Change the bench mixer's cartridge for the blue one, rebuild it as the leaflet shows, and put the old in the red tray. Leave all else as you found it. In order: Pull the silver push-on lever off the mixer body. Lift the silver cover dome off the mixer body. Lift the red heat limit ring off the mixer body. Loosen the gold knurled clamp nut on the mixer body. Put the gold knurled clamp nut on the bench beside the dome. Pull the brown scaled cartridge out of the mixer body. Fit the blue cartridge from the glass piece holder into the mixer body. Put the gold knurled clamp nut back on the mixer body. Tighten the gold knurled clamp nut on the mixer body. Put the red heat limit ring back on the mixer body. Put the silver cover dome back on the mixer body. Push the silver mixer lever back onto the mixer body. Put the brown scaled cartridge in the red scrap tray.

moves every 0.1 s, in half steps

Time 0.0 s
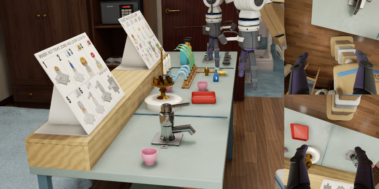C518 R563585632500600500502500400126t500426646i500574647e614522661 L573581541500600500498500600126t500575646i500426647e624518516

R502498502 L502498502
R502494502 L502494502
R504484501e493492495 L504484501e499488504
R504470501e489480498 L504470501e500472502
R504458499e489468496 L504458501e500460502
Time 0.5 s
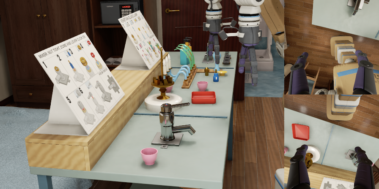C518 R563581632500600500502500400126t500426646i500574647e614519661 L573577541500600500498500600126t500575646i500426647e625515517

R502450500e494462487 L502448500e502454510
R502440502e500458478 L502440500e506450519
R502442502e500460480 L502442500e505452517
R504450501e496462489 L502450502e502456510
R502456502e493462493 L502454502e499456504
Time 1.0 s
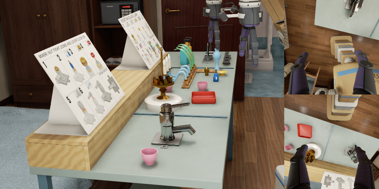C518 R563567632500600500502500400126t500426646i500574647e613508657 L573563541500600500498500600126t500575646i500426647e627503520

R502456502e493460497 L502456502e498456502
R502452500e499458492 L502452502e501454504
R504454499e497458494 L502452500e499456504
R504456501e497460496 L504452499e499458504
R502456502e497460496 L502454502e499458504
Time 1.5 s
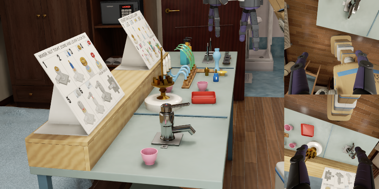C518 R563556632500600500502500400126t500426646i500574647e613497657 L573551541500600500498500600126t500575646i500426647e627490520

R502456502e499460494 L502456502e501458504
R502454502e499460494 L502456502e501456504
R502460502e496462501 L504460501e498458500
R502468502e490462510 L502466502e494460491
R502480502e490476510 L502478502e495472493
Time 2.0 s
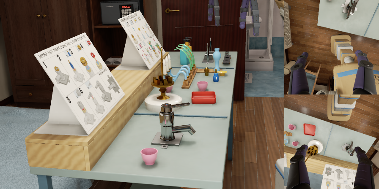C518 R563546632500600500502500400126t500426646i500574647e613486657 L573542541500600500498500600126t500575646i500426647e628479520

Re494494503 Le498490498
hold
hold
hold
hold
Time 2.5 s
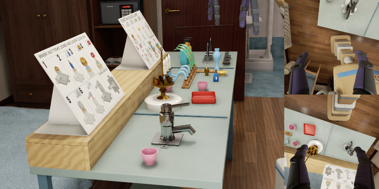C518 R563546632500600500502500400126t500426646i500574647e612485658 L573541541500600500498500600126t500575646i500426647e628478519

B502501498
B507502493
B515504486
B524507478
B532509471
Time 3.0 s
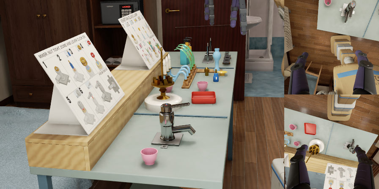C518 R558546635500600500497500400126t500426646i500574647e609485658 L563541543500600500503500600126t500575646i500426647e619478519

B537510466
B542511461
B543512460
L506496501 B542512461
B539511464
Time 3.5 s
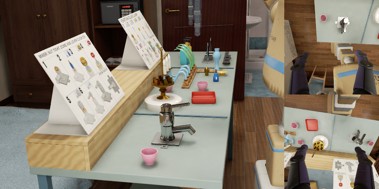C518 R542546642500600500483500401126t500426646i500574647e597485659 L535541551501600500517500599126t500575646i500426647e588478520

B534509469
B528508475
B519506482
R508498501 B510503490
hold
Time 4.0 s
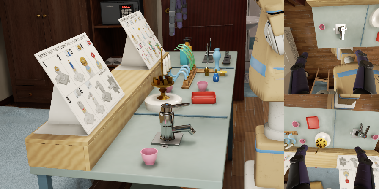C518 R535546647500600500476500403126t500426646i500574647e590484660 L522541556501600500523500597126t500575646i500426647e571477521

hold
hold
hold
hold
hold
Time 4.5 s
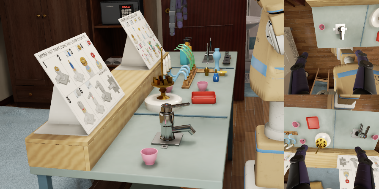C518 R535546647500600500477500403126t500426646i500574647e590485660 L522541557501600500523500597126t500575646i500426647e570478522

hold
R514522508496488501500t500502500i500498500 L501514508t500498500i500502500
R519548513489470504500t500512500i500488500e503512603 L499532514500498500500t500488500i500512500
R524570522479444510500e509532649 L494550525500496500500t500488500i500512500
R531582525470422516500t500510499i500489499e518554663 L494562532500494500500t500489500i500511500
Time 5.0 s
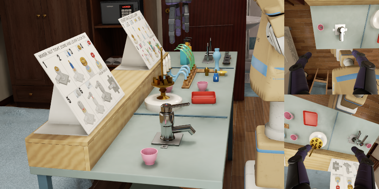C518 R539557650498600490505491401109t500437646i500563647e590488678 L521549560501600500521500598110t500563646i500437647e565480520

R533590526467410522500t500507499i500490499e525572660 L492570534500492500500t500493500i500511500
R535594526469408528500t500506500i500489500e534580640 L492572534500490502500t500494500i500511500
R535594524470410536500t500506500i500488500e542586620 L492572532502488502500t500495500i500511500
R535592522471412540500t500506500i500487500 L491574530502486502500t500495500i500511500
R530580521474414545500t500507500i500488500 L491572528502484502500t500493500i500511500
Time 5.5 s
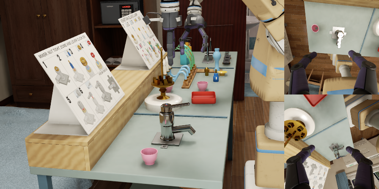C518 R547581655490591459578482441083t500446646i500546646e600508713 L518569569501600500511500599085t500554646i500453647e552489522

R526568518476422547500t500508500i500488500 L491572530500482502500t500492500i500510500
R521552512481440540500t500508500i500488500 L491574530500480500500t500492500i500504500
R514534508489464526500t500508500i500488500 L491572530502482502500t500492500i500504500
R509516502496482513500t500508500i500488500 L491572528502484502500t500492500
Rt500508500i500489500 L491574526500486502500t500501500i500507499
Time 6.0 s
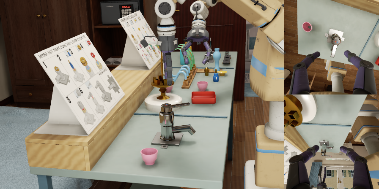C518 R550592658487582444597500477054t500459646i500529647e608523724 L515589577500600499495501600065t500542646i500461647e541499529

Rt500512500i500495500 L491570526500486502500t500487498i500525495
Rt500512500i500496500 L492564524502488502500t500495499i500507499
Rt500512500 L495556515502492502500t500498500i500494501
Rt500503499i500493498 L499548508500494502500
Rt500513496i500478492 L500536502i500490501
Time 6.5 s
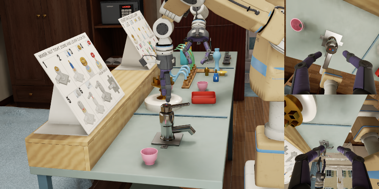C518 R550592658487582444597500477032t500473645i500521646e608523724 L513604582500600499486501599059t500539646i500464647e535510536

Rt500504499i500494498 L502524498502498500500t500501500
Rt500514497i500485495 L502512498502498500500
Rt500497502i500513504
Rt500496502i500512504
hold
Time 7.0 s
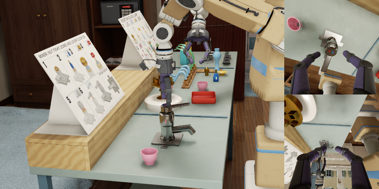C518 R550592658487582444597500477025t500478645i500520646e608523724 L513607583500600500485500599062t500540646i500461647e534512536

hold
hold
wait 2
L501496496
R503494495 L503494493
hold
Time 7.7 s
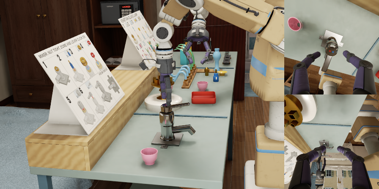C518 R550591658487582444597500477030t500476646i500523647e608523724 L513607582500600500485500599062t500540646i500461647e534512536

hold
hold
L504510497t500495500i500505500
L503520495
L503528495t500495500i500505500
L501526496500500502500t500495500i500505500
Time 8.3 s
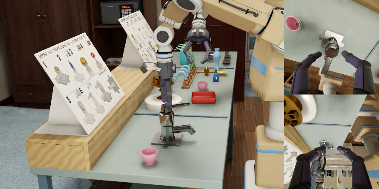C518 R550591658487582444597500477030t500476646i500523647e608523724 L514610582500600500485500599053t500535646i500465647e533514536

L502520498t500495500i500505500
L504510497t500495500i500505500
L504504497t500495500i500505500
Lt500495500i500505500
Lt500495500i500505500
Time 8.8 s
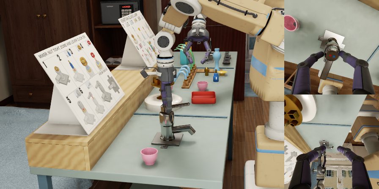C518 R550591658487582444597500477030t500476646i500523647e608523724 L514614582499600500485500599039t500528646i500472647e532516536

Lt500499500i500505500
Li500505500
Li500505500
Lt500491498i500511497
L502496498t500477491i500529487
L502494498t500465483i500544474
L502492498t500463481i500547470
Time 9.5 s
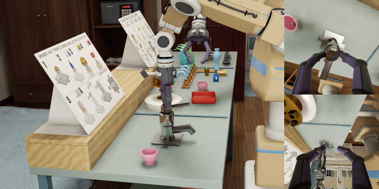C518 R550591658487582444597500477030t500476646i500523647e608523724 L514614582500600500485500599030t500525646i500478646e532516536

L501490496i500547470
R503496495 L501488496
L501484496
L501488496
L502492498
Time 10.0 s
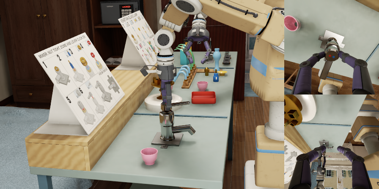C518 R550591658487582444597500477030t500476646i500523647e608522724 L514612582499600500485500599030t500524645i500478646e532515536

L502492498
L502486498
L504472497
L505460493
L517462470e510470476
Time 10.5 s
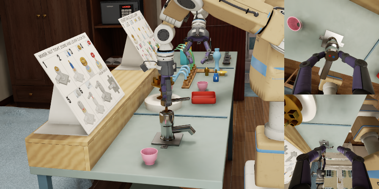C518 R550591658487582444597500477030t500476646i500523647e608523724 L514607581499600500485500599030t500524645i500478646e534512535

L531472446e507470450
L542490421e503480428
L547506410
L550522407
L548538416
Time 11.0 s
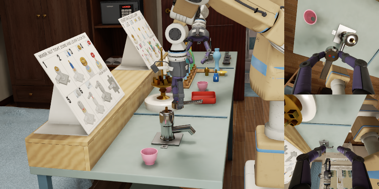C518 R550591657487582444597500477030t500476646i500523647e608522724 L524606563499600501485499599029t500524645i500478646e535508516

L539562434
L523582459e471568477
L512596477e465586496
L506598491e466598504
L504584497e475584509
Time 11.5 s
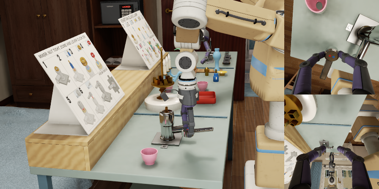C518 R550591658487582444597500477030t500476646i500523647e608522724 L529628553500600500485500599029t500524645i500478646e528525510

L502570500e483572505
L502548500e490556500
L502534498e494540499
L502522498t500466483i500548469e498526498
L502518498
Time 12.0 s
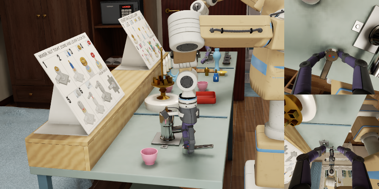C518 R550591658487582444597500477030t500476646i500523647e608522724 L529641553500600500485500599029t500524645i500478646e526538510

hold
L502500500
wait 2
L502502500t500481494i500528489
L502504500t500500501i500501500
Lt500502500i500498500
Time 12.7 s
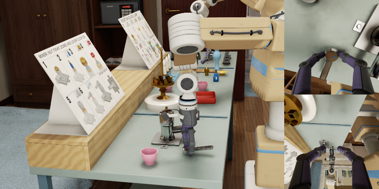C518 R550591658487582444597500477030t500476646i500523647e608523724 L529642553499600500485500599032t500525646i500476646e526540511

L502500500t500504500i500497500
L502476498t500511500i500489500
L502446498t500518500i500482500
L504414499t500512500i500485500
L502396502500502500500t500505500i500493500
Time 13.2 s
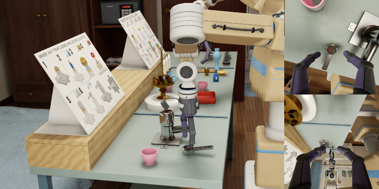C518 R550591658487582444597500477030t500476646i500523647e608523724 L529630553499600500486499599064t500541646i500460646e527533508

L496392509500506498500
L488396523498508498500e519426513
L476414547498512498500
L464432572500514500500
L457460585500514500500
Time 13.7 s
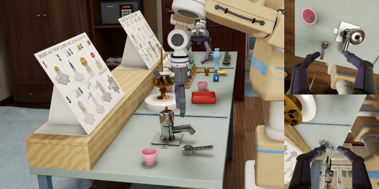C518 R550591658487582444597499477030t500476646i500523647e608522724 L523608565499600500495500600063t500540646i500460646e531517514

L451478590500514500500
L456502583500514500500
L464522570500510500500
L481546538502506502500
L494560509502504502500
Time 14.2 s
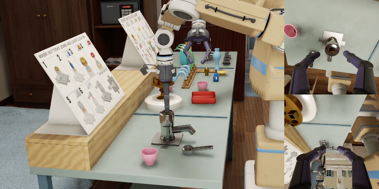C518 R550591658487582444597500477030t500476646i500523647e608522724 L514614582501600499504500600063t500540646i500460646e530520534

L499556496
L501542496
L504522497
L504506497500500502500
hold
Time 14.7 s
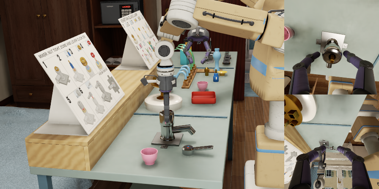C518 R550591658487582444597500477030t500476646i500523647e608522724 L514621582500600500505500600063t500540646i500460646e528526535

hold
hold
L502496498t500495500i500505500
hold
Lt500495500i500505500
L502498498t500495500i500505500
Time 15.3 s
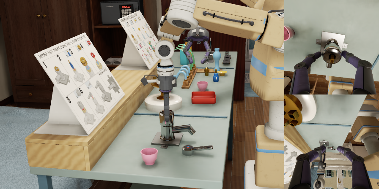C518 R550591658487582444597500477030t500476646i500523647e608522724 L514621582500600500505500600054t500535646i500465646e528526535

Lt500495500i500505500
Lt500501500i500505500
Lt500501500i500505500
Lt500492498i500510498
L502498498t500476494i500529491
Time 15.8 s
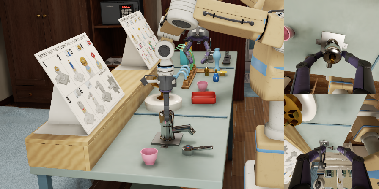C518 R550591658487582444597500477030t500476646i500523647e608522724 L514621582500600500505500600048t500534646i500470646e528526535

Lt500464487i500544479
Lt500462484i500549474
L501496496t500462484i500550473
L501494496
L501492496
L501490496
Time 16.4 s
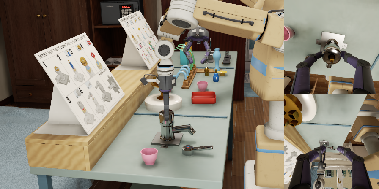C518 R550591658487582444597500477030t500476646i500523647e608522724 L513621582500600500505500600045t500531645i500470646e528526535

L501490496
L502490498
L502490498
L502490498
L502490498
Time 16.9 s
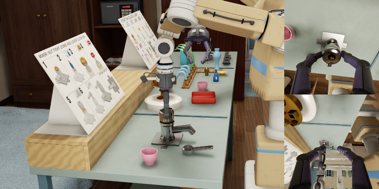C518 R550591658487582444597500477030t500476646i500523647e608522724 L513619582500600500505500600045t500531645i500470646e529525535

L502482498
L502470498
L504454497
L504438497
L503440481
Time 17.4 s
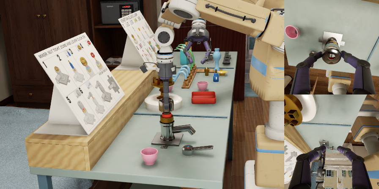C518 R550591658487582444597500477030t500476646i500523647e608522724 L514608582499600500505500600045t500531645i500470646e530519534

L501456449e509468458
L497480419
L496500401
L497522395
L498542401
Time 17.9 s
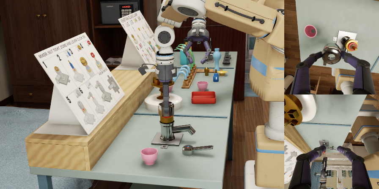C518 R550591657487582444597500477030t500476646i500523647e608522724 L512608560499600500505500600045t500531645i500470646e531516515

L498564425
L499586451
L502596475
L501594492
L502578498e485548519
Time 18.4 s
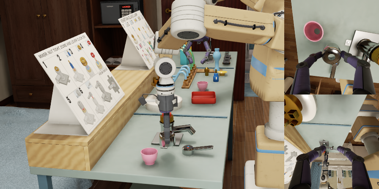C518 R550591658487582444597500477030t500476646i500523647e608523724 L512631551500600500505500600045t500531645i500470646e528530508

L504558497
L504540499
L504528499
L502514500
L502506500
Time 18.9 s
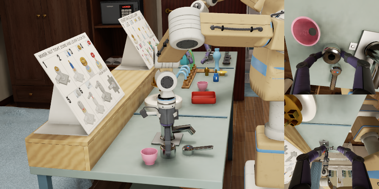C518 R550591658487582444597500477030t500476646i500523647e608522724 L512640551500600500505500600045t500531645i500470646e526536510

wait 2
L502496498t500480495i500529491
Lt500500501i500501500
L502496498t500502500i500498500
L502490500t500504500i500496500
L502468500t500506499i500494500
L502440500t500506500i500494500
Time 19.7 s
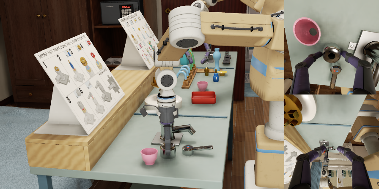C518 R550591658487582444597500477030t500476646i500523647e608522724 L512637551500600500505500600054t500536646i500466646e526534510

L502412500t500503500i500496500
L503396504
L502396524
L505406548
L506434578500498498500
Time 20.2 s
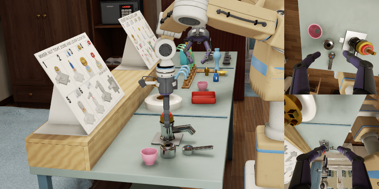C518 R550591657487582444597500477030t500476646i500523647e608522724 L512613556499600500505500600061t500539646i500462646e530520510

L507462596e500478591
L506486599
L506496588
L506500566
L505500540
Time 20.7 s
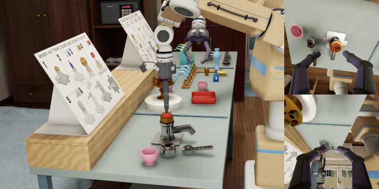C518 R550591658487582444597500477030t500476646i500523647e608522724 L513609579500600500504500600061t500539646i500462646e531518531

L503500518
hold
L502498498
hold
L502500498t500495500i500505500
L502514498
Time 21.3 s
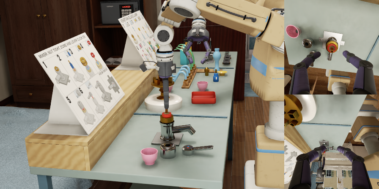C518 R550591658487582444597500477030t500476646i500523647e608522724 L513609582500600500504500600059t500538646i500462647e531518534

L502528498t500495500i500505500
L502538498t500495500i500505500
L503540495t500495500i500505500
L501532496t500495500i500505500
L502518498t500495500i500505500
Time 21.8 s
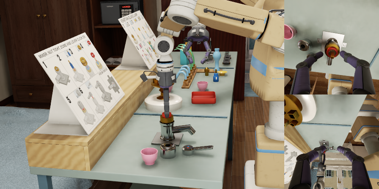C518 R550591658487582444597500477030t500476646i500523647e608522724 L513618582500600500504500600044t500530646i500470647e529524535

L502506498t500495500i500505500
L504500497t500495500i500505500
Lt500495500i500505500
Lt500495500i500505500
Lt500495500i500505500
